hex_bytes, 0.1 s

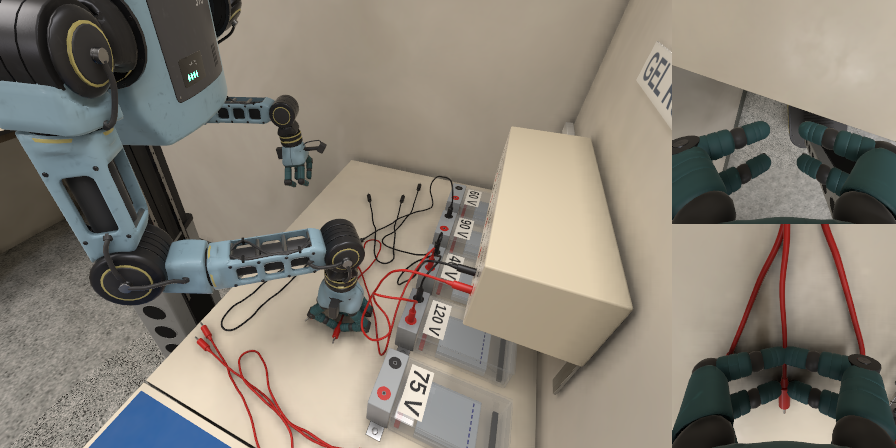R 2 590 404, 0 100 0, 95 0 -30, 0, tips 19 -4 107, 19 6 106, -19 10 106, -19 -10 106. L -106 524 837, 14 99 -2, -13 0 -99, 24, tips 19 20 109, 19 -20 109, -19 -20 109, -19 20 109. Base. Camera 580, -1 63 78, 100 2 0

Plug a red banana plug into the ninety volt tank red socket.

817776774800800800FF2800800800800800800800800800800800800809802803800800800C95800800800800800800800800800800800800800800800
